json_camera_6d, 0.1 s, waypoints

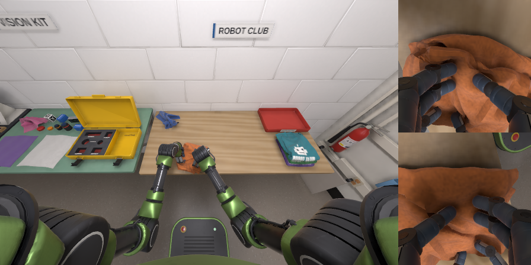R -15 197 885, -23 60 77, -35 69 -64, 20, tips 0 -19 146, 12 18 146, -12 18 146. L -110 173 904, 22 59 77, 6 -80 60, 19, tips 0 19 145, 12 -18 147, -12 -18 147. Base. Head 0 52. Camera 856, 0 -61 -79
{"right": {"position": [-0.015, 0.197, 0.885], "rotation": [0.909, 0.414, -0.054, -0.350, 0.686, -0.638], "gripper": 0.020, "thumb": [0.000, -0.019, 0.146], "index": [0.012, 0.018, 0.146], "middle": [-0.012, 0.018, 0.146]}, "left": {"position": [-0.110, 0.173, 0.904], "rotation": [-0.973, 0.091, 0.211, 0.055, -0.799, 0.599], "gripper": 0.019, "thumb": [0.000, 0.019, 0.145], "index": [0.012, -0.018, 0.147], "middle": [-0.012, -0.018, 0.147]}, "base": [0.000, 0.000, 0.000], "head": [0.001, 0.908]}

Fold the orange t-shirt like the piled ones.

{"right": {"position": [-0.015, 0.197, 0.885], "rotation": [0.911, 0.410, -0.050, -0.344, 0.687, -0.640], "gripper": 0.019, "thumb": [0.000, -0.019, 0.145], "index": [0.012, 0.018, 0.146], "middle": [-0.012, 0.018, 0.147]}, "left": {"position": [-0.110, 0.174, 0.906], "rotation": [-0.973, 0.091, 0.211, 0.055, -0.799, 0.599], "gripper": 0.020, "thumb": [0.000, 0.020, 0.145], "index": [0.012, -0.017, 0.146], "middle": [-0.012, -0.018, 0.147]}, "base": [0.000, 0.000, 0.000], "head": [0.001, 0.921]}
